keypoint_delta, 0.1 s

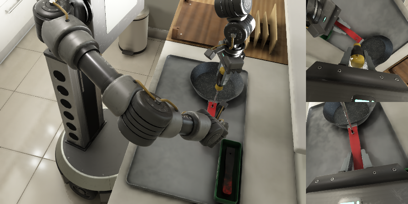R 265 903 684, 18 69 70, 97 0 -25, 27. L 284 739 755, -1 100 1, -20 -2 98, 33. Base. Camera 941, 5 76 65, 100 -6 0

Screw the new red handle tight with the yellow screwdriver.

R500500499526499495475499508 L500498500501501490496500509 B500500500
